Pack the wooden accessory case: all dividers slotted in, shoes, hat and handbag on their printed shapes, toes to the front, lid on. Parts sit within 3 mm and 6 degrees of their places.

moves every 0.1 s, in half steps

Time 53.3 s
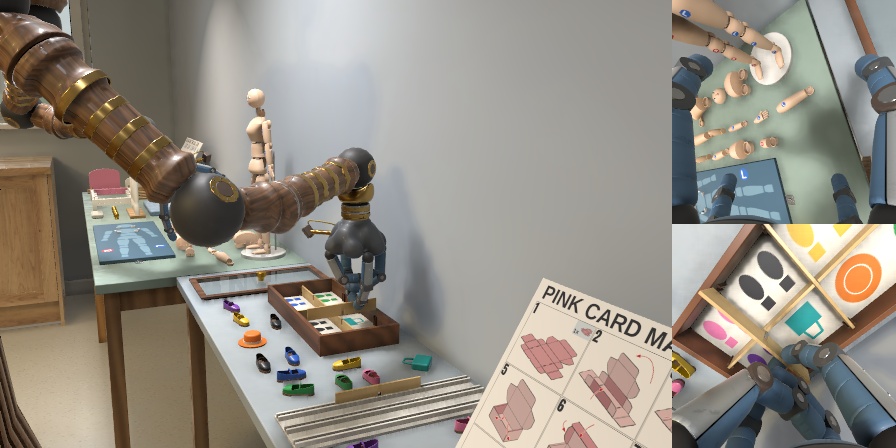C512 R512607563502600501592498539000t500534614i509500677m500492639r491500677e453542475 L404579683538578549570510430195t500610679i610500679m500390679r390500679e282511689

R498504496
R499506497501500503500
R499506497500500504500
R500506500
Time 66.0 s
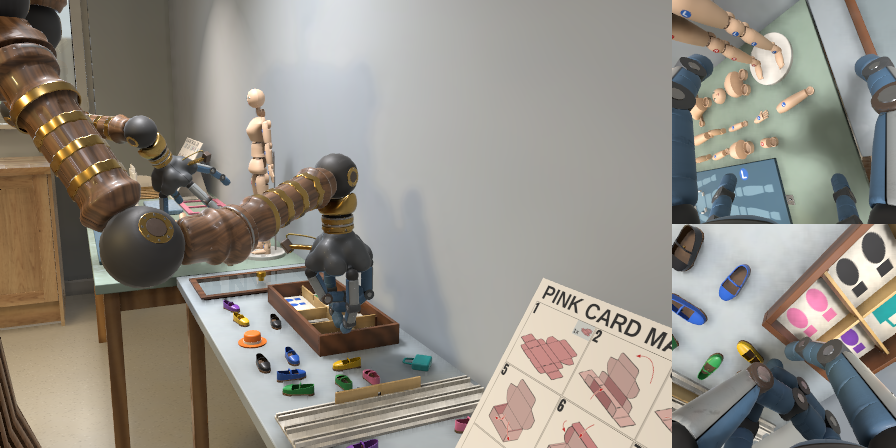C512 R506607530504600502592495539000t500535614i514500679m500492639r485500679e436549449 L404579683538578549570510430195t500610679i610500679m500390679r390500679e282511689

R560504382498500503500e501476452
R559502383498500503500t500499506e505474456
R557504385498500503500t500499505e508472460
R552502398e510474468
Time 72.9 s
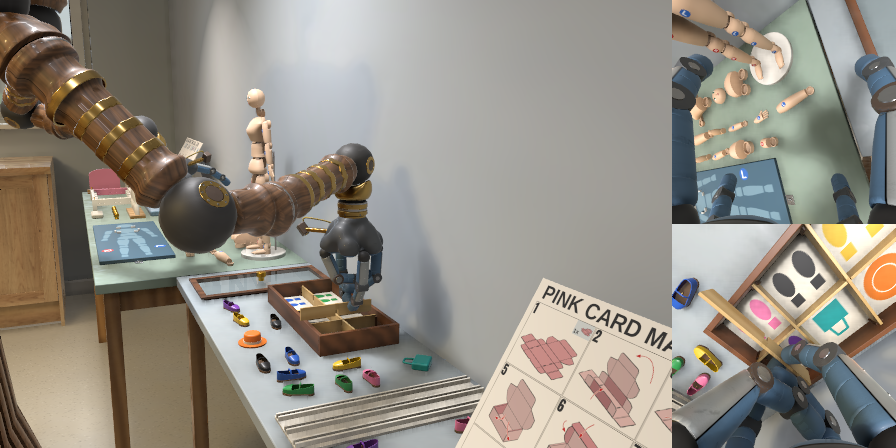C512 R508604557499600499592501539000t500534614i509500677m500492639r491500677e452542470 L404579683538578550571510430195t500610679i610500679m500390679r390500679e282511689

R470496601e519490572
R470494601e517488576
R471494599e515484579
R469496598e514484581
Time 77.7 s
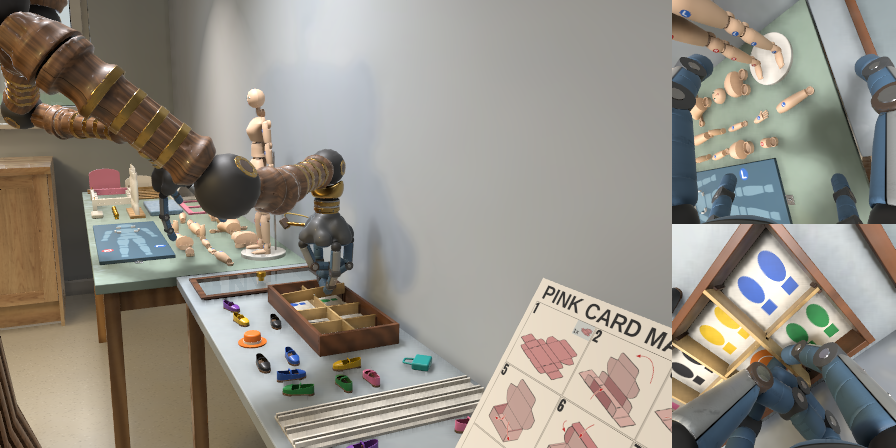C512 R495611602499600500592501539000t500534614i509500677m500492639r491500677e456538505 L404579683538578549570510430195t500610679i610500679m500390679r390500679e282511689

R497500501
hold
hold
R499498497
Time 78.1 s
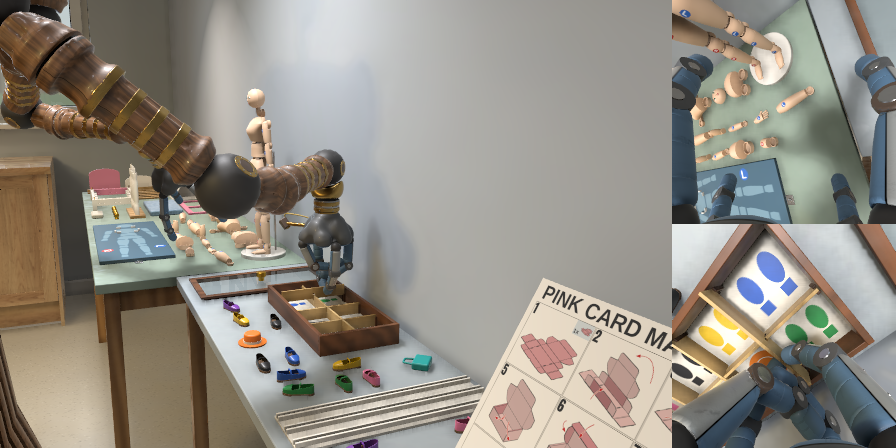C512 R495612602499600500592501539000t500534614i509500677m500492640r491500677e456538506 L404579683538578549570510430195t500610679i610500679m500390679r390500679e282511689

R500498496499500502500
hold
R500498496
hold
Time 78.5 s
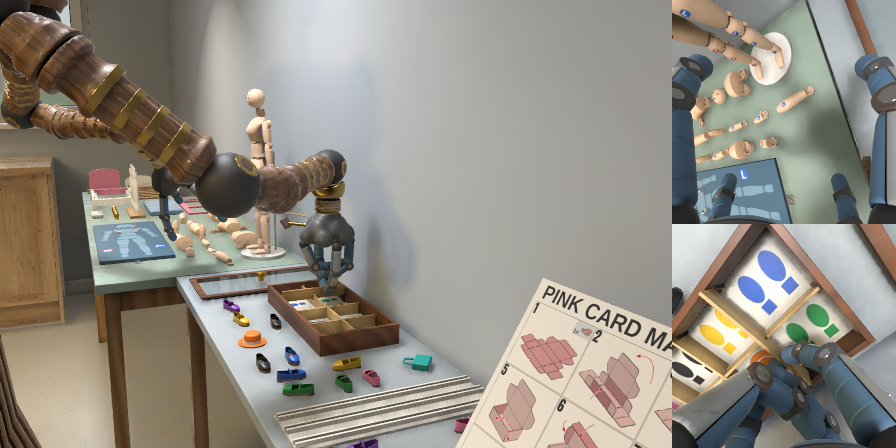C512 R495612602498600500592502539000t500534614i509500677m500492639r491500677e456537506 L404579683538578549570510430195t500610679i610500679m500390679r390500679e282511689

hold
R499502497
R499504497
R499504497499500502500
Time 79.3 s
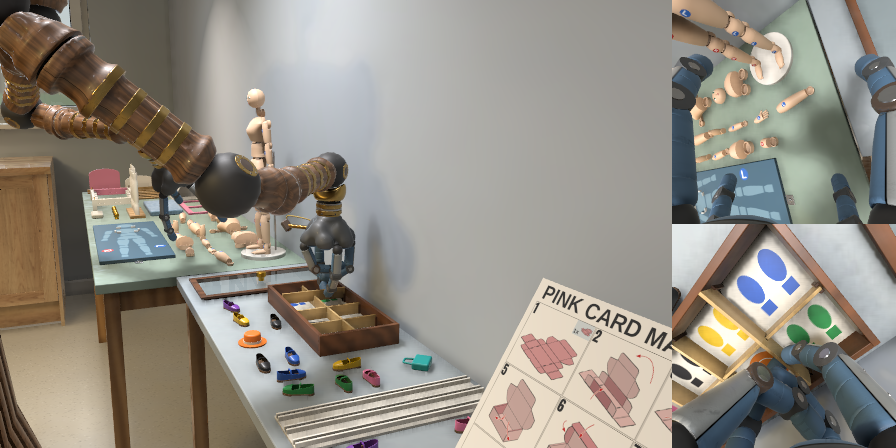C512 R496613602497600499592503539000t500534614i509500677m500492639r491500677e456537506 L404579683538578549570510430195t500610679i610500679m500390679r390500679e282511689

R498502499
R498504499
R499506497
R499506497
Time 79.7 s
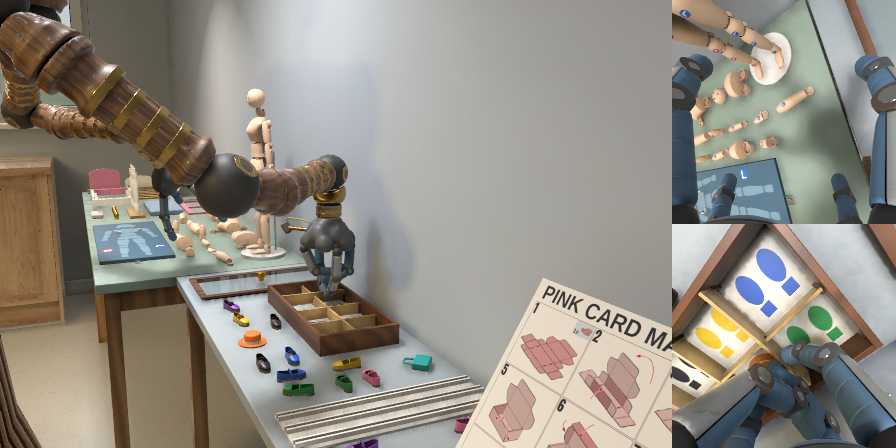C512 R495615602497600499592503539000t500534614i509500677m500492640r491500677e455538507 L404579683538578549570510430195t500610679i610500679m500390679r390500679e282511689

R499506497
R498508496
R498506496
R499502497
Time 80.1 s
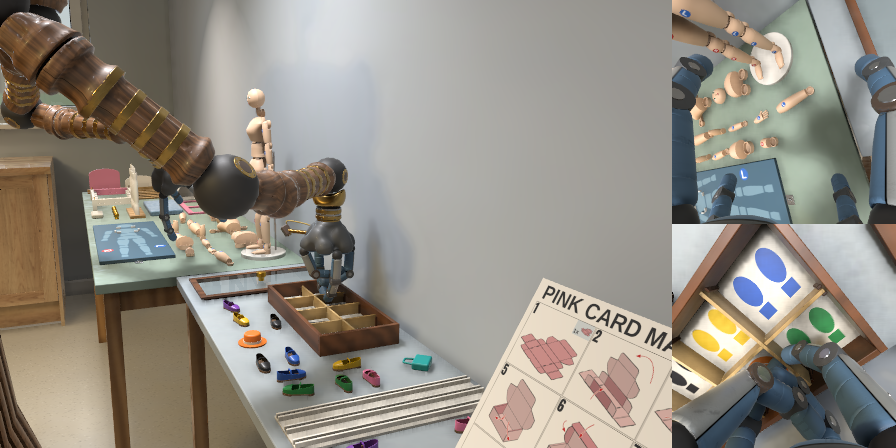C512 R495616602497600499592503539000t500534614i509500677m500492639r491500677e455538507 L404579683538578549570510430195t500610679i610500679m500390679r390500679e282511689

R499500497
hold
hold
Rt500500508i507500501r493500501
Rt500500506
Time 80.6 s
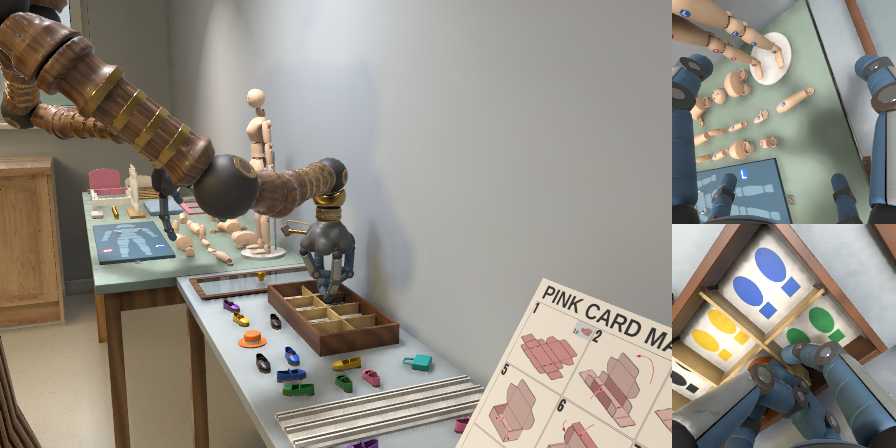C512 R495616602497600499592503539000t500535615i511500677m500492640r489500677e455538507 L404579683538578549570510430195t500610679i610500679m500390679r390500679e282511689

Ri507500501r493500501
Ri506500501r495500501
Ri501500501r499500501
Rt500500507i499500501r501500501
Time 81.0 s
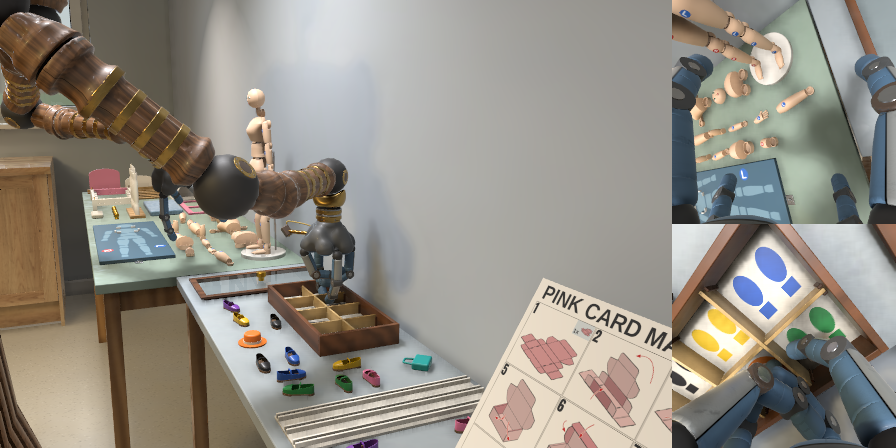C512 R495616602497600499592503539000t500535614i517500678m500492639r484500678e455538507 L404579683538578549570510430195t500610679i610500679m500390679r390500679e282511689

hold
Ri498500500
hold
hold
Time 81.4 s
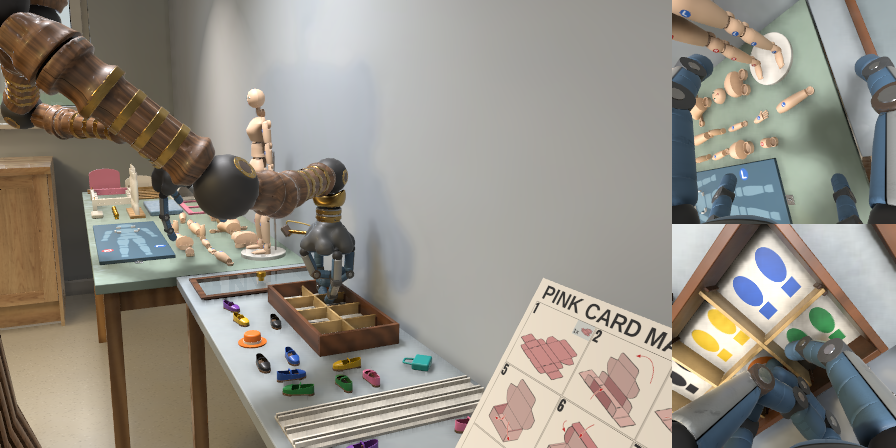C512 R495616602497600499592503539000t500535615i515500679m500492640r485500679e455538507 L404579683538578549570510430195t500610679i610500679m500390679r390500679e282511689

R499496497t500499506
R499490497t500499505
R499480497
R499470495501502498500t500499506e511490493
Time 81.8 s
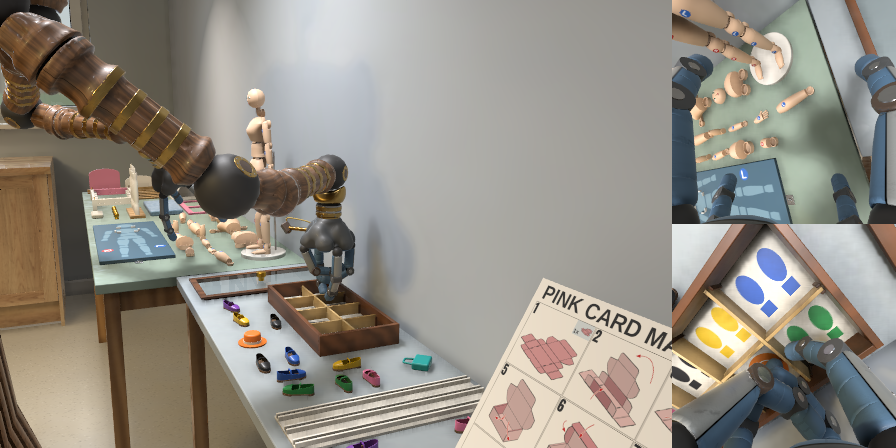C512 R496614602497600499592503539000t500535614i515500679m500492639r485500679e455538507 L404579683538578549570510430195t500610679i610500679m500390679r390500679e282511689

R502462478502502497500t500500507
R505462456500502496500
R509470426502502492500
R513480401503504488500
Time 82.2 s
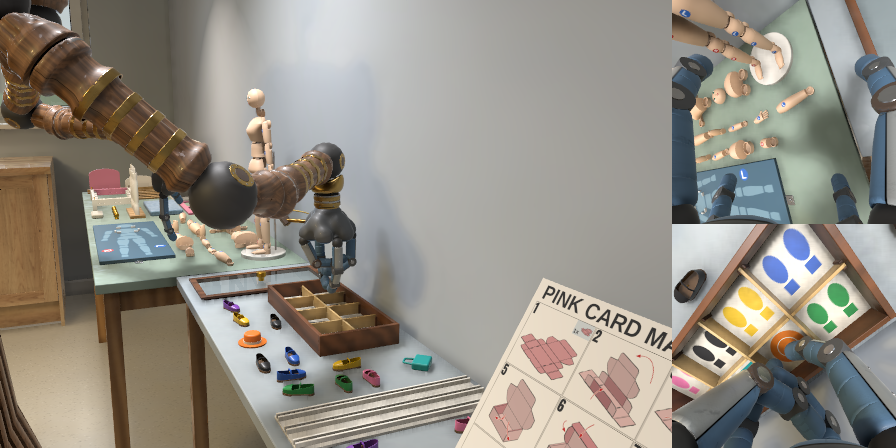C512 R497607593502600501593498537000t500535614i515500679m500492639r485500679e455540496 L404579683538578549570510430195t500610679i610500679m500390679r390500679e282511689

R513490386503504488500
R514496384503504488500t500499506
R515500385501504487500t500499505
R516500388501504487500
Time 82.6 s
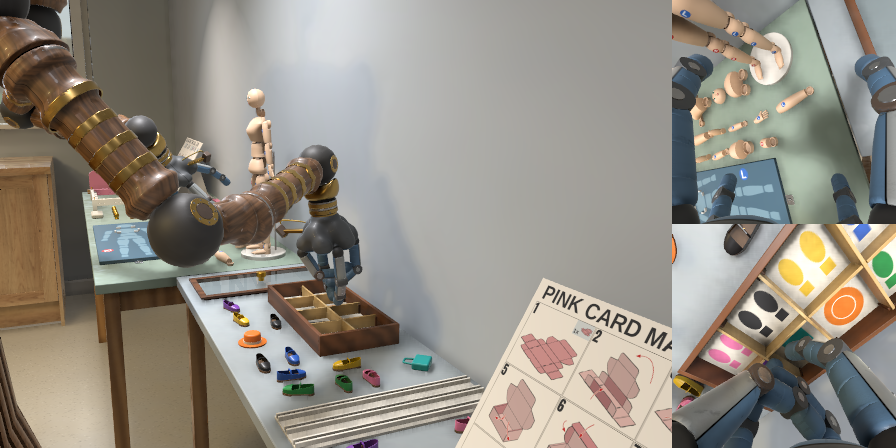C512 R501605565514599504593485534000t500535614i515500679m500492640r485500679e446549473 L404579683538578549570510430195t500610679i610500679m500390679r390500679e282511689

R515500390501504487500t500499506e448524415
R513500389503504488500t500500507e449520418
R514500392503504488500e430530434
R513500393503504488500e400552468
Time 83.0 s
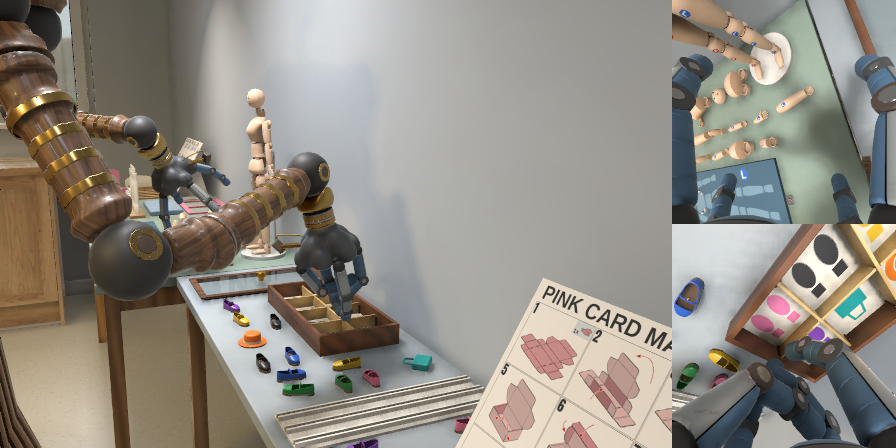C512 R505605542524597506592475531000t500535614i515500679m500492639r485500679e431556455 L404579683538578549570510430195t500610679i610500679m500390679r390500679e282511689

R515502394502504489500e381564500
R514506399502504489500e386560518
R514510415500504488500t500499506e418536509
R514514438498504492500t500499505
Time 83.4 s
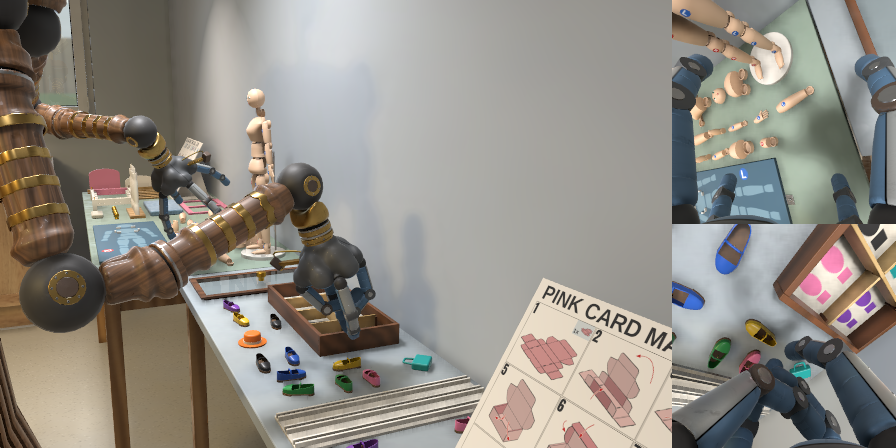C512 R508606522532594508590467528000t500535615i515500679m500492640r485500679e407567455 L404579683538578549570510430195t500610679i610500679m500390679r390500679e282511689

R510514464
R504512486501500498500t500499506
R500506496501500498500t500500507
hold
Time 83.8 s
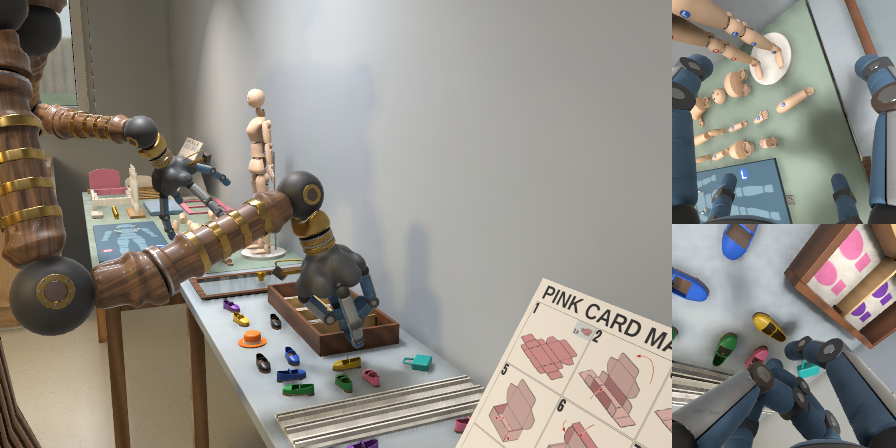C512 R509609519534594508590466527000t500535614i515500679m500492639r485500679e404568454 L404579683538578549570510430195t500610679i610500679m500390679r390500679e282511689

hold
Ri505500500r495500500
hold
Rt500499505
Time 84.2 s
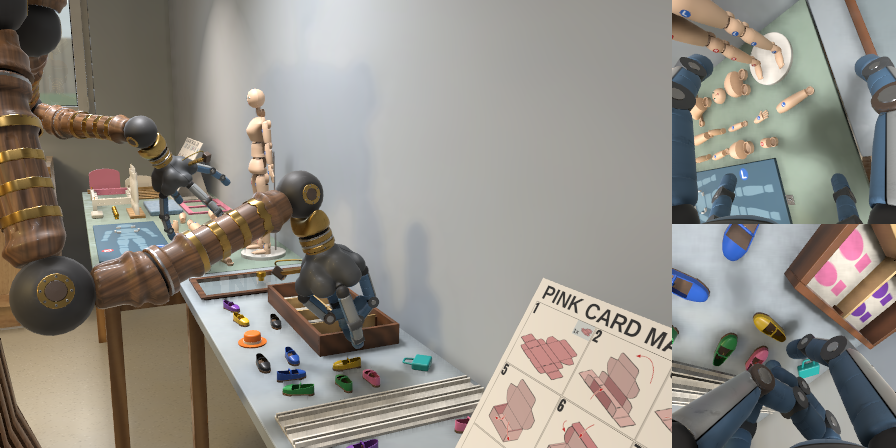C512 R509608519534594507590466527000t500535615i519500678m500492640r481500678e404568454 L404579683538578549570510430195t500610679i610500679m500390679r390500679e282511689

hold
hold
Rt500499506
Rt500500507
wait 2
R497508498
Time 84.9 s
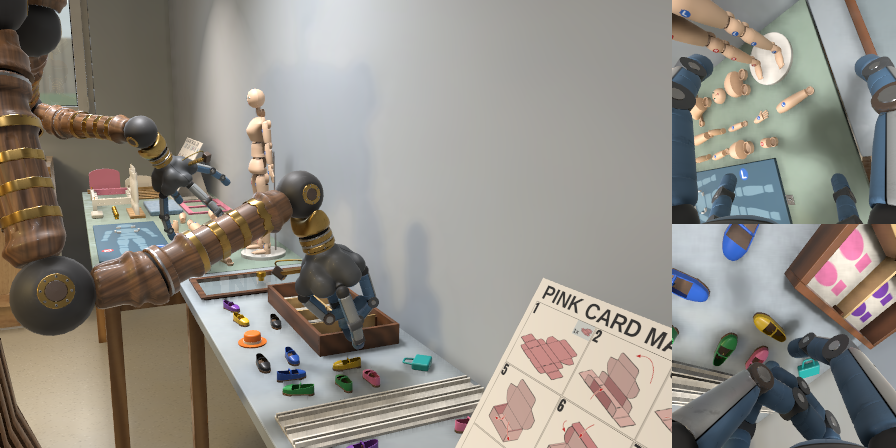C512 R509609519534594507590466527000t500535615i520500679m500492639r480500679e404568454 L404579683538578549570510430195t500610679i610500679m500390679r390500679e282511689

R494516499
R489524498t500499506
R489528498t500499505
R497526498
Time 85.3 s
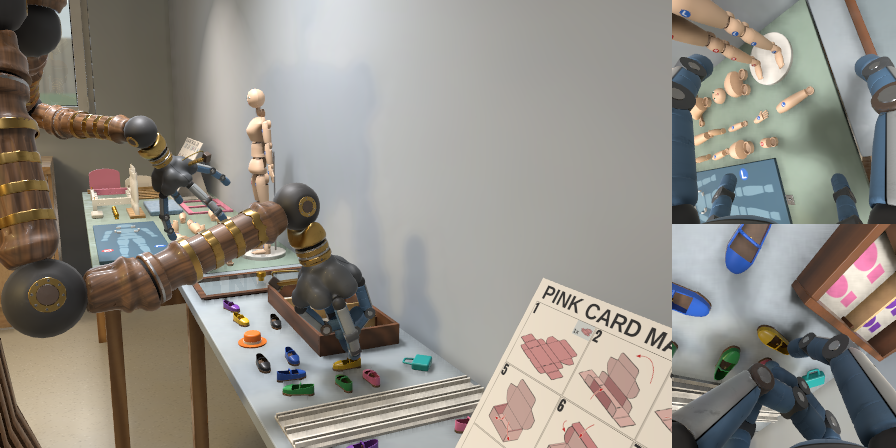C512 R508614519534594508590466527000t500535614i520500679m500492640r480500679e400570456 L404579683538578549570510430195t500610679i610500679m500390679r390500679e282511689

R503520499t500499506
R503516499t500500507
R503510499
R501504498
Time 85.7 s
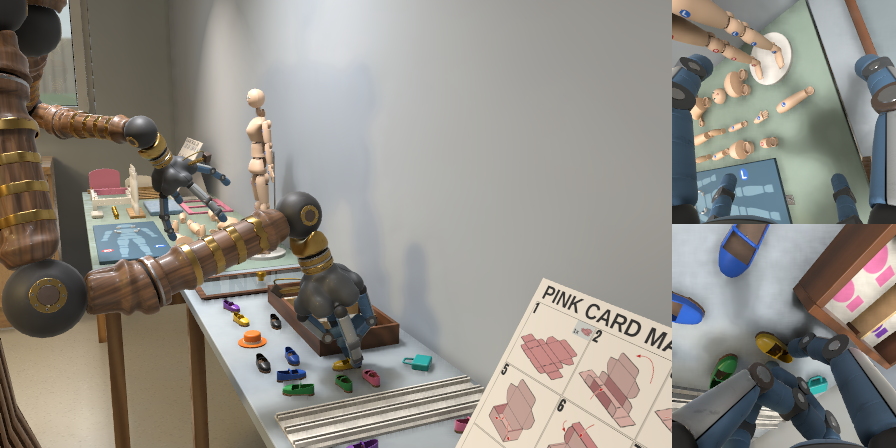C512 R509618519533594507590466527000t500535614i520500679m500492639r480500679e400570456 L404579683538578549570510430195t500610679i610500679m500390679r390500679e282511689

hold
hold
Rt500499506i486500493r514500493
Rt500499505i484500491r516500491
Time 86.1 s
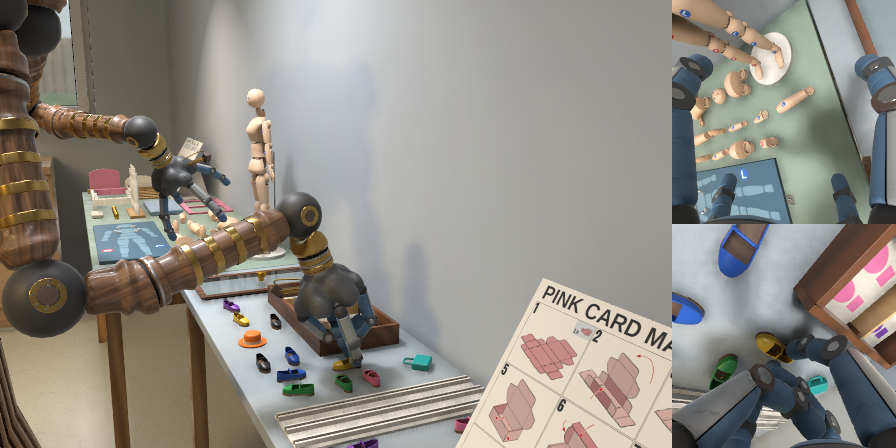C512 R509618519534594507590466527000t500535615i513500675m500492640r487500676e400570456 L404579683538578549570510430195t500610679i610500679m500390679r390500679e282511689

Ri485500491r515500491
Rt500499506i485500490r515500490
Rt500500507
hold
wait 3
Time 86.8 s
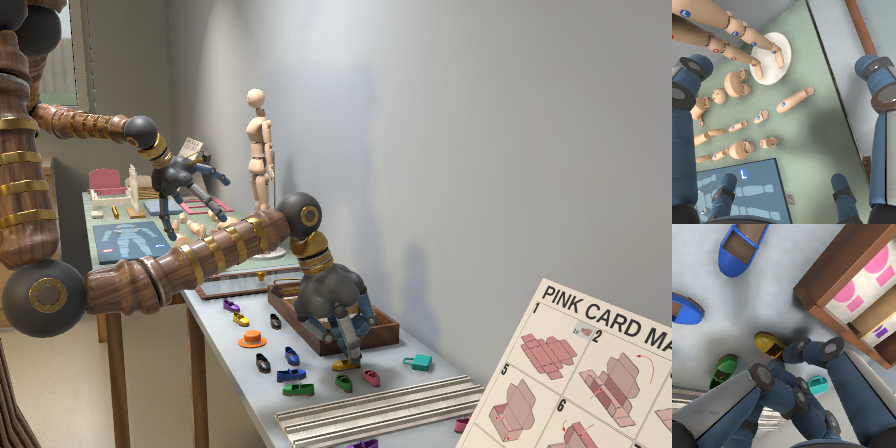C512 R509618519534594507590466527000t500535615i512500675m500492639r488500675e400570456 L404579683538578549570510430195t500610679i610500679m500390679r390500679e282511689

R499496497
R499492497
R497486498
R496478500
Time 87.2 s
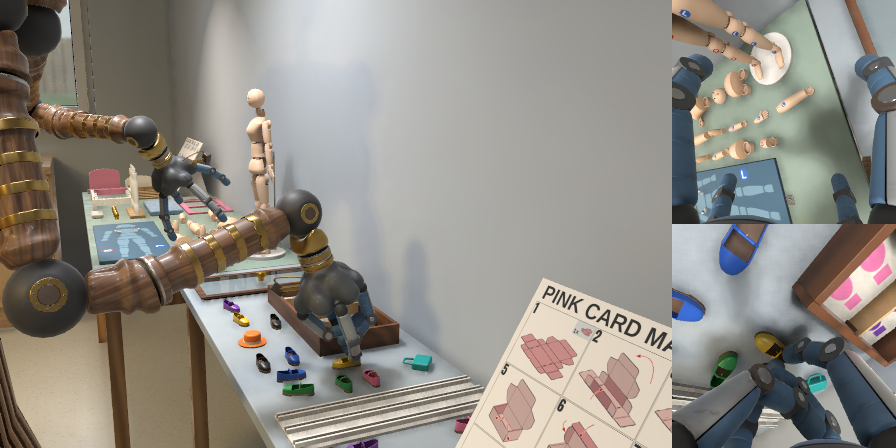C512 R508616519534594507590466527000t500535615i512500675m500492640r488500675e400570456 L404579683538578549570510430195t500610679i610500679m500390679r390500679e282511689

R491464507
R488456521
R480456541497500501500e527494509
R475462562496498500500e535494516
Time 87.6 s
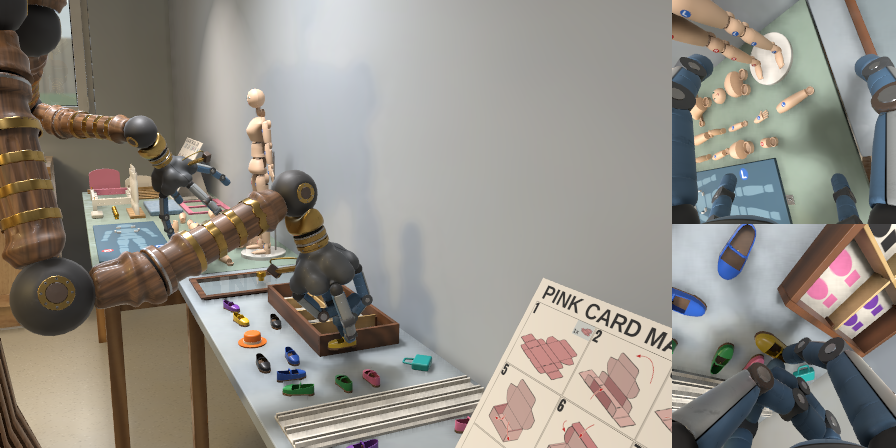C512 R506608524533594507590466527000t500535614i512500675m500492639r488500675e403569457 L404579683538578550570510430195t500610679i610500679m500390679r390500679e282511689

R470472585493496496500e538496530
R463484599492494498500e547494535
R463492604492494498500e572476520
R464498602491494495500e592460511
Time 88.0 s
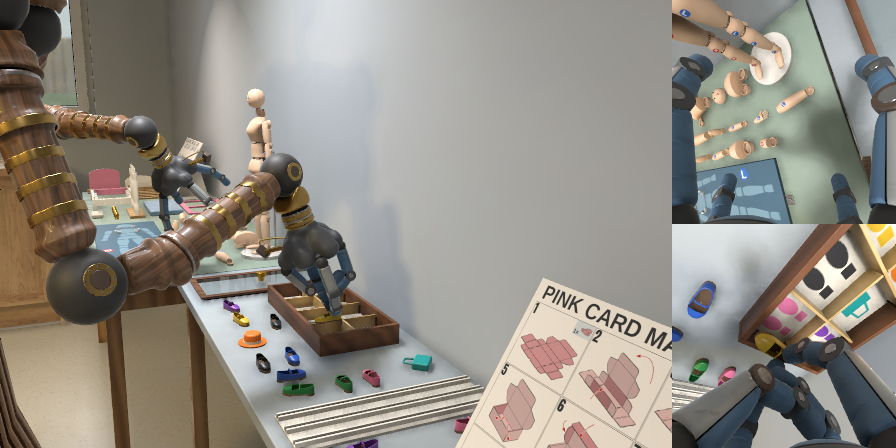C512 R499603545535594502588466533000t500535615i512500675m500493640r488500675e415566463 L404579683538578549571510430195t500610679i610500679m500390679r390500679e282511689

R465500598491494495500e598454519
R464498595494494499500e586462543
R466500596494494499500e580460557
R466500596494496499500e568464569
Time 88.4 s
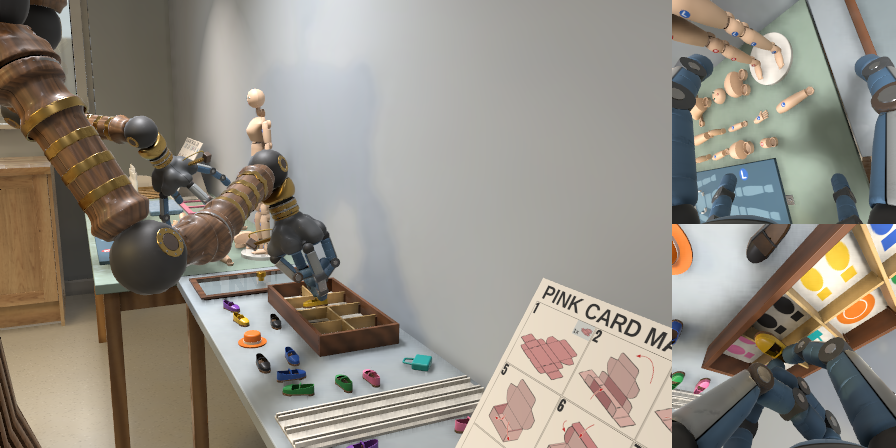C512 R492604567537593497586467538000t500535614i512500675m500492639r488500675e435557472 L404579683538578550570510430195t500610679i610500679m500390679r390500679e282511689

R468500588497496498500e544476573
R473504568498496499500e522488560
R483506544
R492506521
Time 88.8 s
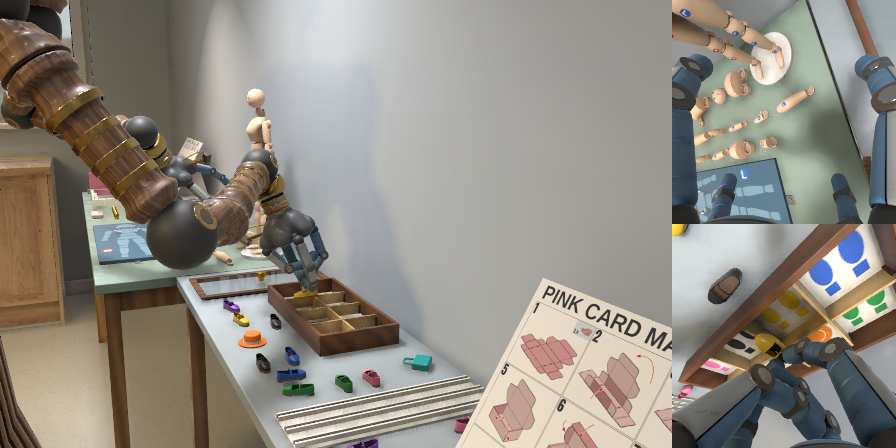C512 R486605584538592495585467541000t500535615i512500675m500493640r488500675e442553485 L404579683538578549571510430195t500610679i610500679m500390679r390500679e282511689

R497506505
R498502499
hold
hold
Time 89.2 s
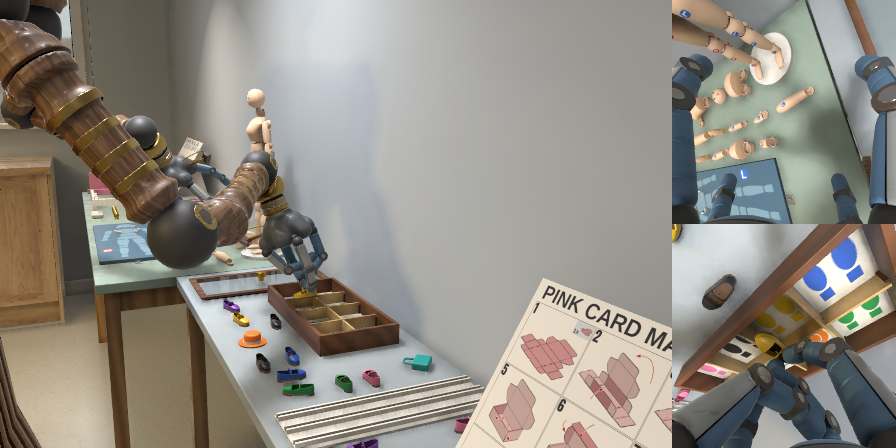C512 R486605585538592495585467541000t500535615i512500675m500492639r488500675e441554486 L404579683538578550570510430195t500610679i610500679m500390679r390500679e282511689

R498508496501502498500
R500520493
R501526494501502498500
R501526494503502499500
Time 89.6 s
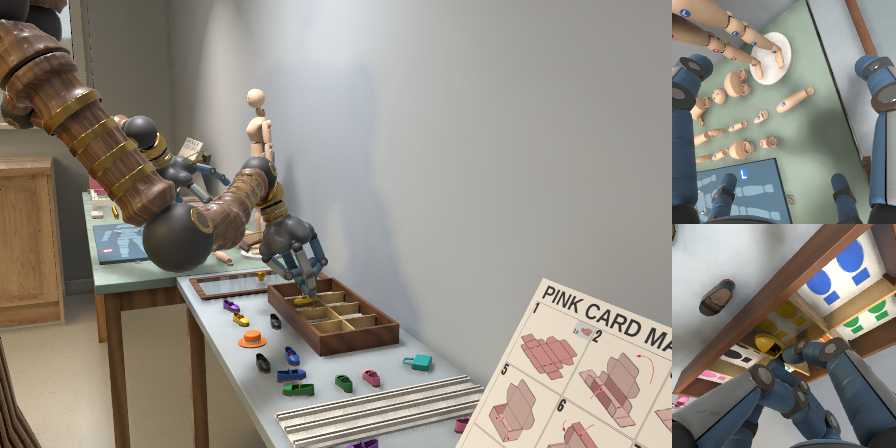C512 R486609584539592495585466540000t500535615i512500675m500493640r488500675e439555485 L404579683538578549570510430195t500610679i610500679m500390679r390500679e282511689

R500526493
R500524493
R500516496
R499510497
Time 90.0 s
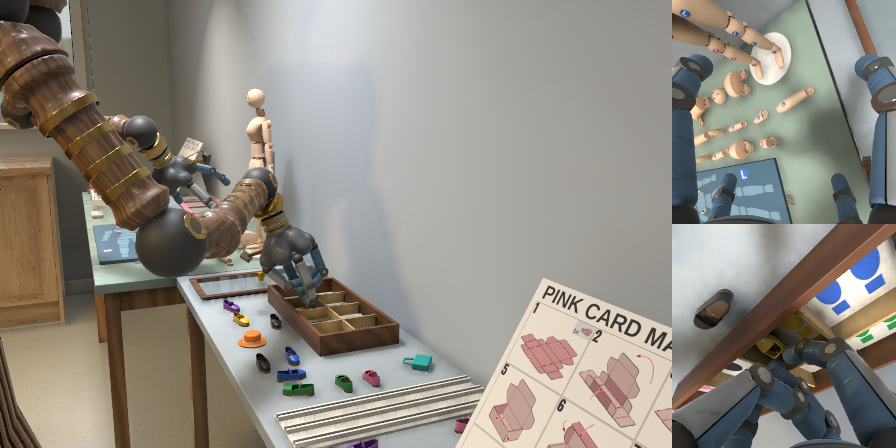C512 R486614583539592496585466539000t500535615i512500675m500492640r488500675e437557484 L404579683538578549570510430195t500610679i610500679m500390679r390500679e282511689

R499506497
R500502496
R499500495
R499502495e506496501
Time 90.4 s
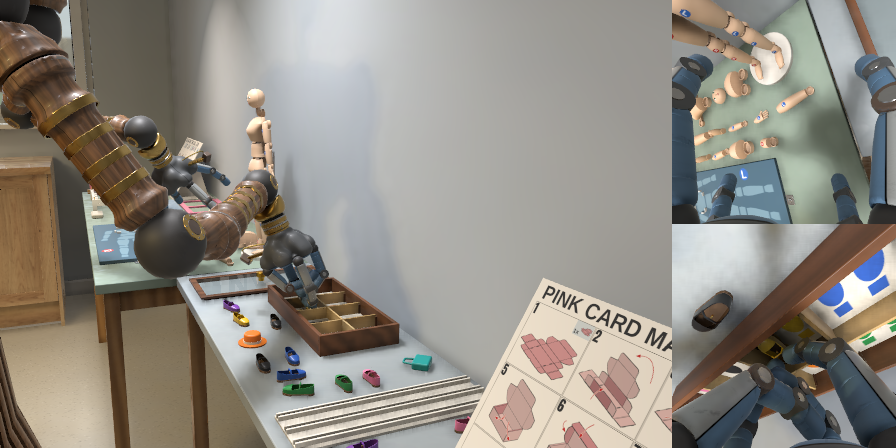C512 R487615583539592496585466539000t500535615i512500675m500492639r488500675e437557484 L404579683538578549570510430195t500610679i610500679m500390679r390500679e282511689

R500504496
hold
hold
Rt500499506i506500502r496500500
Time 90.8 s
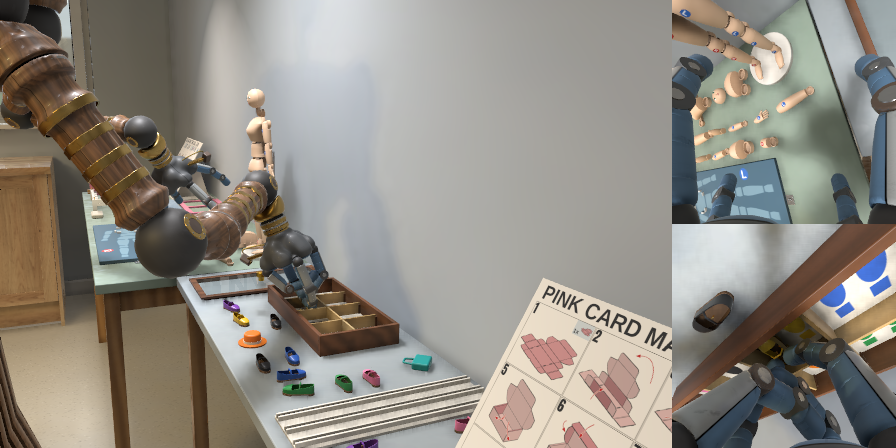C512 R486616583539592496585465539000t500535615i511501674m500492640r488500675e437557484 L404579683538578549570510430195t500610679i610500679m500390679r390500679e282511689

Rt500499507i510500503r493500500
Ri510500502
Ri509500502r491499502
Ri500499500r490499504
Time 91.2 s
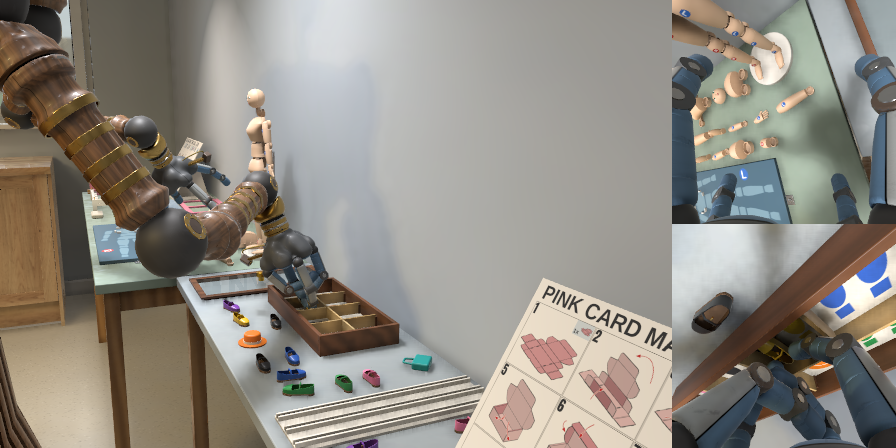C512 R487616583539592496585466539000t500535614i520501676m500492639r486500672e437557484 L404579683538578549570510430195t500610679i610500679m500390679r390500679e282511689

Ri495500500r490499506
R500500496t500499506i493500500r495498505
Rt500499505i495500499r499498503
Ri499500499r501497502
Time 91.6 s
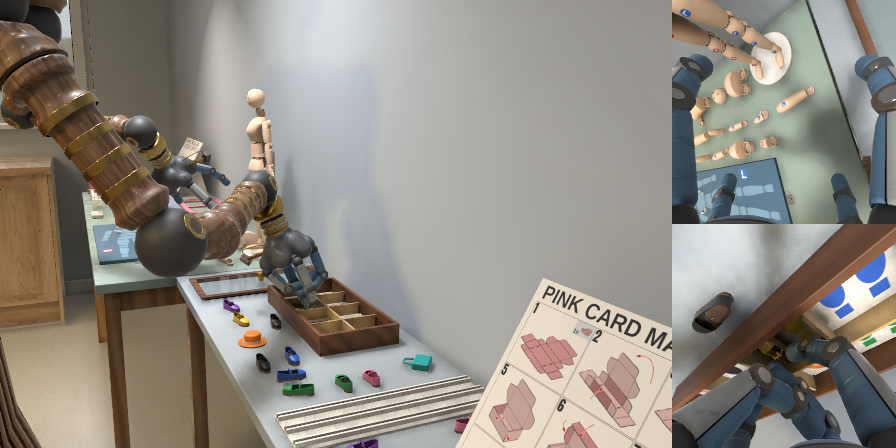C512 R486616583539592496585465539000t500535615i515501676m500492640r485500674e437557484 L404579683538578549571510430195t500610679i610500679m500390679r390500679e282511689

Rt500500506
Rt500500507r499497503
Rr496497503
Rr493498504
R499498497r490498503
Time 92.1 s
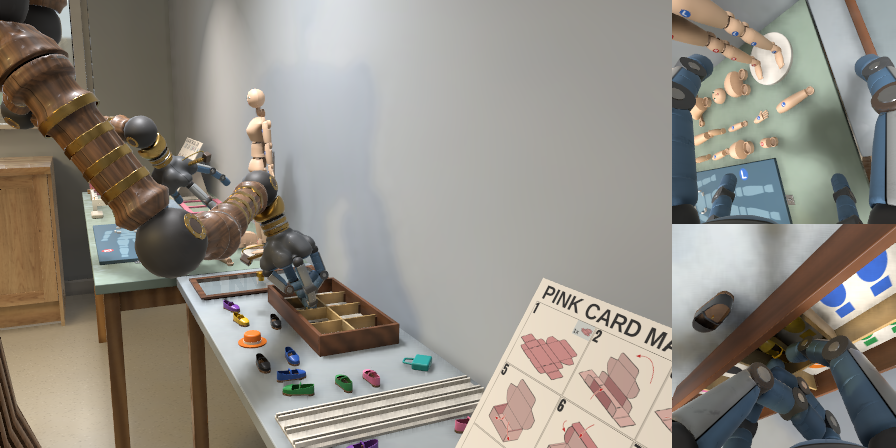C512 R487616583539592496585466539000t500535615i515501675m500492639r488499675e437557484 L404579683538578549570510430195t500610679i610500679m500390679r390500679e282511689

R499494497r490499502
R498482496t500499506r492499501
R493472496500498500500t500499505r492500501
R481464500498488503500r499501501
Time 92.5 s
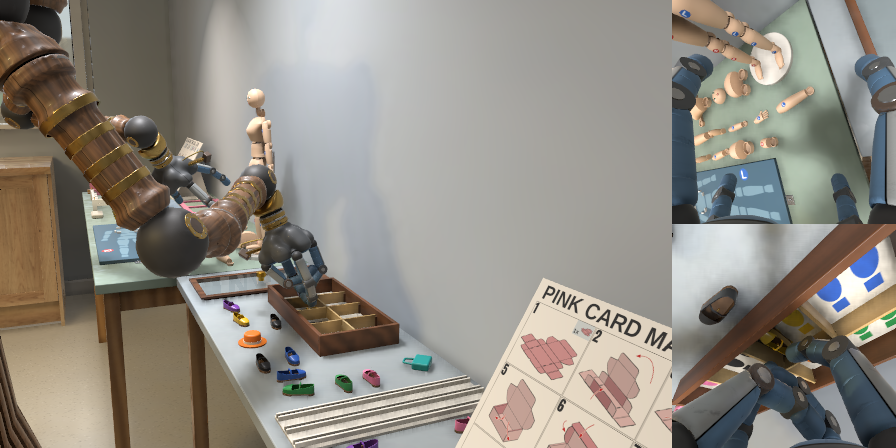C512 R485612583539592496585466541000t500535614i515501675m500492640r479498676e438556484 L404579683538578549570510430195t500610679i610500679m500390679r390500679e282511689

R471464506495476509500t500499506i499500502r507501500
R460472509492460514500t500500507i495499501r507501500e530478497
R451482512489444519500i494499500r507501500e535472493
R445488514489432522500i497499501r507501499e534472490
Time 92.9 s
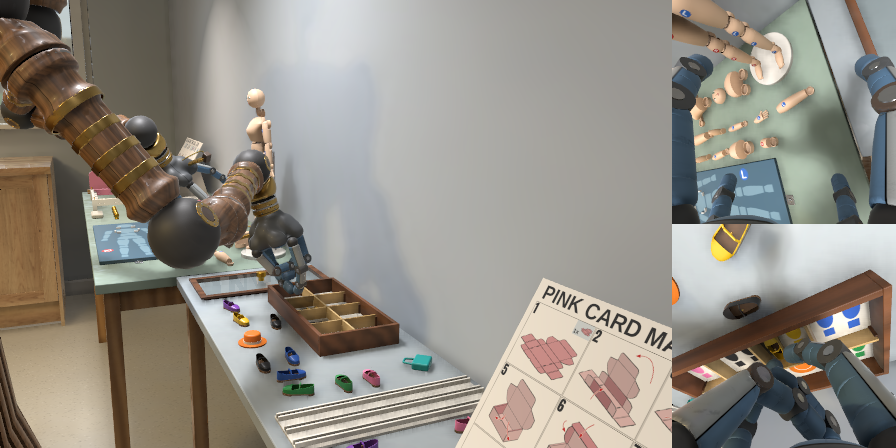C512 R476606586529596502568478570000t500535614i511500677m500492639r486500676e443552482 L404579683538578549570510430195t500610679i610500679m500390679r390500679e282511689

R442494514493424524500i500500502r505501500e533472487
R440496515497422521500r502500501e532472486
R440496515500420519500t500499506r499500503e529470487
R437496516503420518500t500499505r498500502e527472486
